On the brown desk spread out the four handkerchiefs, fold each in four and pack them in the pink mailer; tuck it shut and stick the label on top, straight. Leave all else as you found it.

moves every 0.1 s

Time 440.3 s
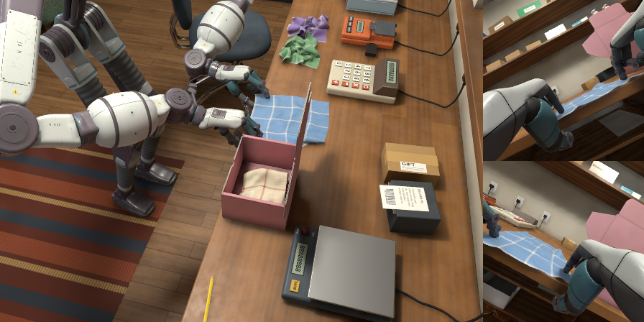C548 R504747490551586497584450478037t521518653i522597655m509554593e362682434 L512751541565569468433572518030t521477653i522407655m509446593e510685654

hold
hold
R498501501500500498500t500501500i500498500
R496502502499500496500t500503500i500497500
R494504503499500494500t500501500i499499500 Li500503500
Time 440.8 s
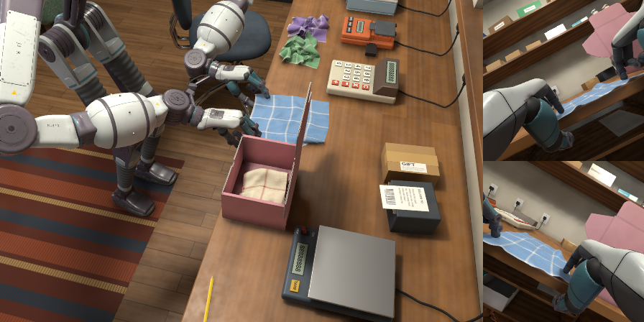C548 R503748490554584496582447479035t521520653i522596655m509554593e360683435 L512751541565569468433572518030t521477653i522407655m509446593e510685654

R494504503498500492500t500504500i500496500
R493505503498500491500t500505500i500495500m500500499
R493505503498500491500t501511499i502488499m500500496 Li500503500
R495505502498500491500t501516497i502482497
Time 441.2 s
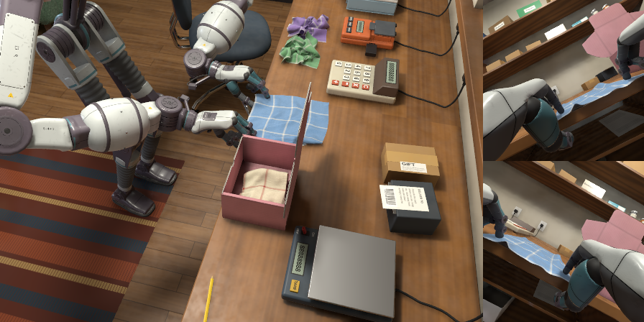C548 R501748491564576494574436480025t522528653i522593655m509554590e354688439 L512751541565569468433572518030t521477653i522407655m509446593e510685654

R496505501498500491500t501511498i502486498m500500496
R497505501498500492500t499492501i499502500m500500503
R498505502499499495500i499505501m500500503
R499504501499500497500i499505501
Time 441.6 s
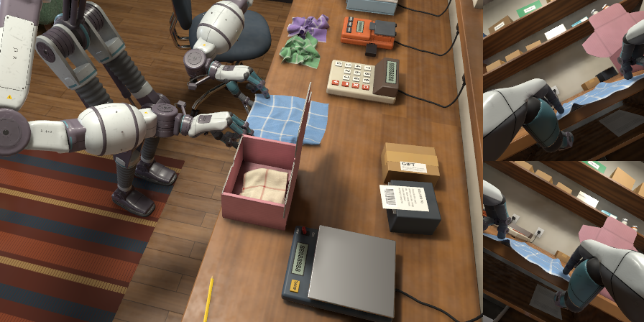C548 R500749491572569492568428482028t521525653i521594655m509554591e351692443 L512751541565569468433572518030t521477653i521407655m509446593e510685654

R501502500500500499500m500500502
R501501500
Ri500499500
Ri500498500
hold
R500500500t500504500i500495500 Lt500497500i501505500
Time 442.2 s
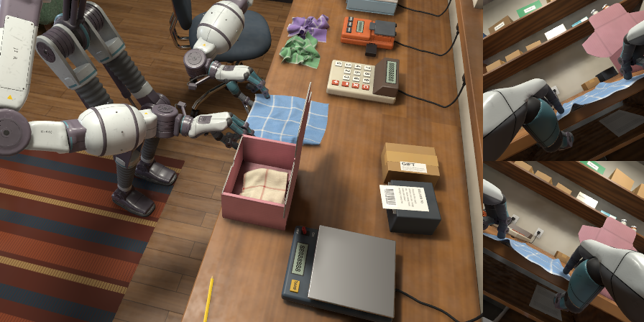C548 R500749491572569492567428482031t521523653i521595655m509554593e351692443 L512751541565569468433572518030t521477653i522407655m509446593e510685654

R501499500t500505500i501494500 L500499500t500496500i501506500
R501498500i501493500 L500498500t500496500i500503499
R500498500t500504500i501493499 L500498500t500496500i500501499
R500498500t500503500i501493499 L500498500t500497500
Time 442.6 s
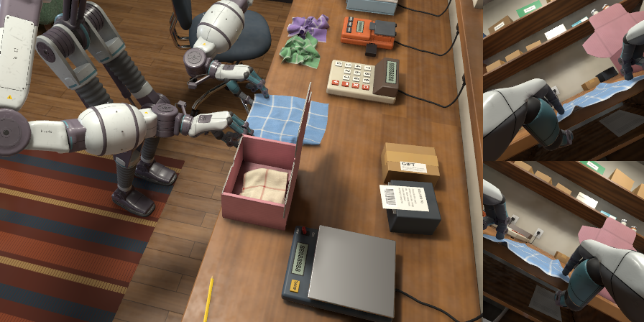C548 R500748491572569492567428482022t521529653i522589655m509554593e351692443 L512750541565569469433572518024t522472653i522410654m509446593e510685654

R500498500t500503500i501494500 L500498500t500497500
R500498500t500503500e502497497 L500497500t500497500i500499500
R499498500t500504500i500495500 L499497500t500497500
R499497500t500504500i500493500 L499497500t500497500i500499500
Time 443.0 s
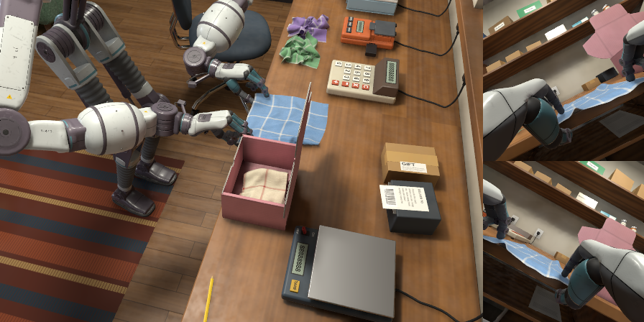C548 R500747491572569492567428482016t521533653i523584655m509554593e351691442 L512749541565569469433572518021t522469653i522409654m509446593e511685655

R499496500t500504500 L498496500t500497500
R499494500t500504500i501493500 L498494500t500497500i500499500
R499492500t500504500i501493500 L498492501t500497500
R499491500t500504500i501493500 L498491501t499497500
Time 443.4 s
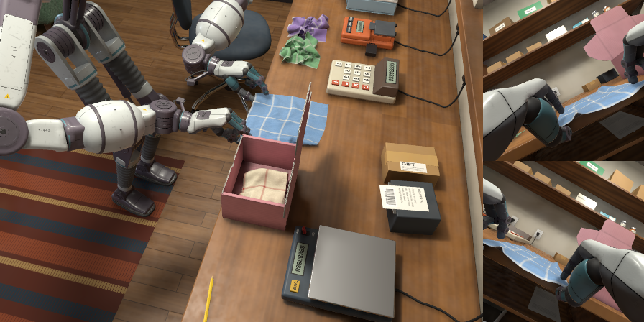C548 R499745491572569492567428482007t522538653i524576655m509554593e350690441 L511746541565569468433572518018t522465653i522408654m509446593e511684655

R499491500t500504500i501493500 L498491501i499499500
R500492500t500504500i501493500 L499492500t500497500e503495499
R501492500t500504500i501493500 L501492500t500497500
R502492500t500504500i501493499 L503492499
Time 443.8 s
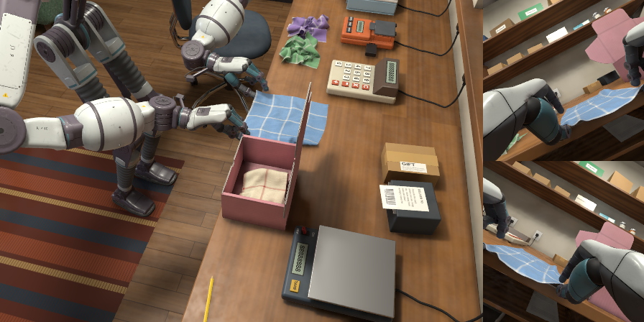C548 R500741491572569492567428482000t522543653i525567656m509554593e350688440 L511742541565569469433572518014t521461653i522407654m509446593e512682655

R502493499t500505500i501493498 L503494499t500497500i500499500
R502495499t500505500 L502495499
Rt499505500 Lt500497500
Rt500507499
Rt500506498m500500499 Lt500498500
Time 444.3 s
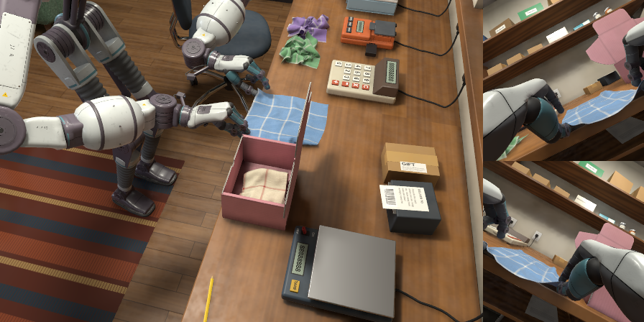C548 R500739491572569492567428482000t521546654i525566655m509554593e350688440 L512741541565569469433572518011t522458653i522406654m509446593e512682656

Rt501512496i502489497m500500497 Lt500498500
Rt502518494i503483494m500499496 Lt500498500
Ri503482493m500500496 Lt500498500
Rt502519493m500500496 Lt500498500
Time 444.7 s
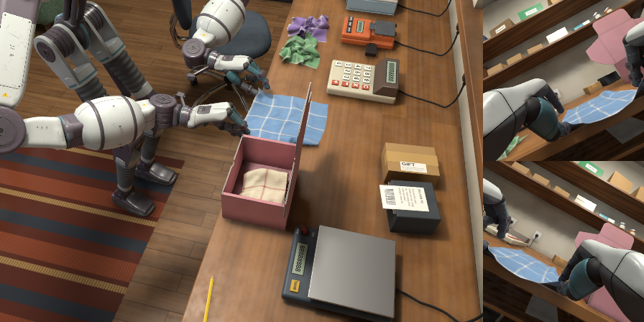C548 R500739491572569492567428482000t521546654i525565655m509554588e350688440 L512741541565569469433572518009t522455653i522406654m509446593e512682656

Rm500500496 Lt500498500
Rm500500496 Lt500498500
Rm500500496 Lt500498500
Rm500500496 Lt499498500
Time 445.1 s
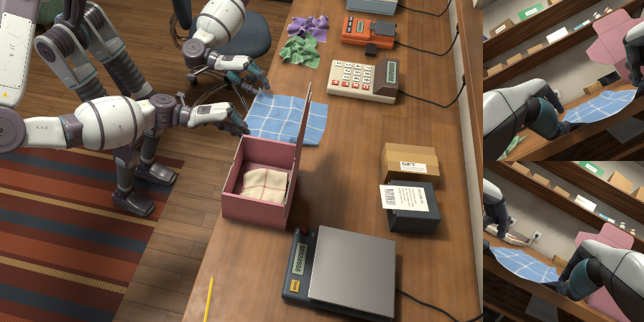C548 R500739491572569492567428482000t521546653i525565655m509554583e350688440 L512741541565569469433572518007t522453653i522406654m509446593e512682656

Rm500500496 Lt499498500
Rm500501497 Lt500498500
Lt500497500
Rm500502499
Rm500501499 Lt500497500
Lt500497500
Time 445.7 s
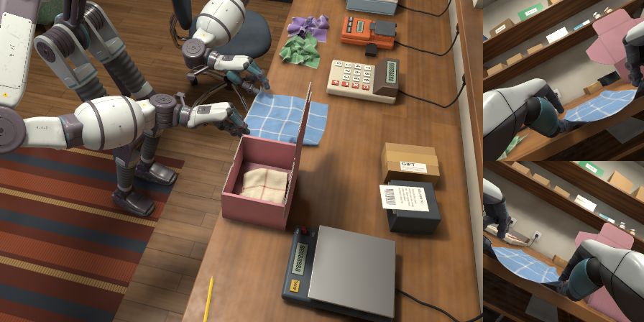C548 R500739491572569492567428482000t521546653i525565655m509556579e350688440 L512741541565569469433572518003t522449653i522406654m509446593e512682656

hold
Lt500496500
Lt500497499i500503500m500500499
Lt500501500i500500501m499500500
Lt499499500i500503500
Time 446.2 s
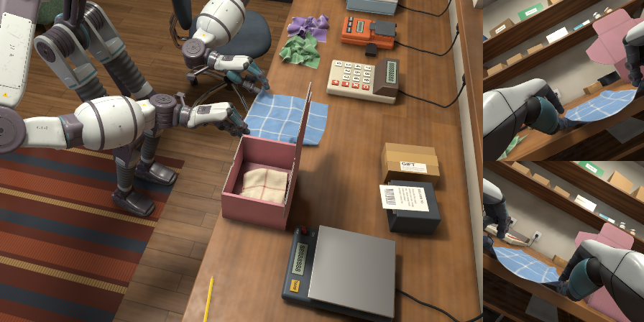C548 R500739491572569492567428482000t521546653i525565655m509556579e350688440 L512741541565569469433572518000t522446653i522407655m508446592e512682656

Li501505500m500500501
Lt500498500i501506500
Li500505500
Li500505500
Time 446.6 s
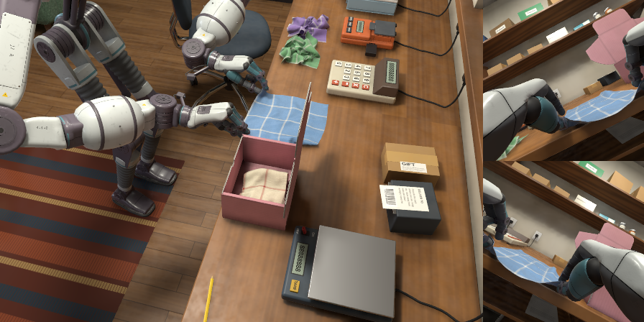C548 R500739491572569492567428482000t521546653i525565655m509556579e350688440 L512741541565569469433572518000t521444653i522414655m509446593e512682656

Li500505500
Li501505500
Li501505500
Li501505500
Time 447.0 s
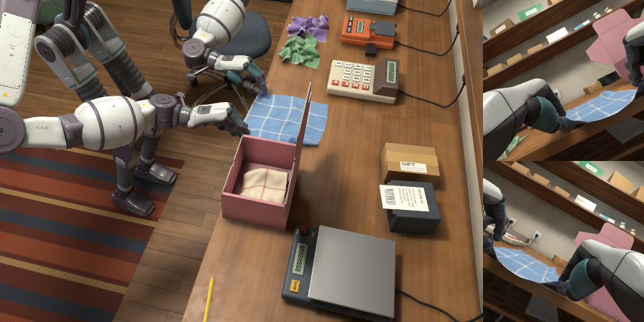C548 R500739491572569492567428482000t521546653i525565655m509556579e350688440 L512741541565569469433572518000t521444653i524420655m509446593e512682656

Lt500502500i500505500
Li500505500
Lt500502500i500505500
Lt500502500i501505500
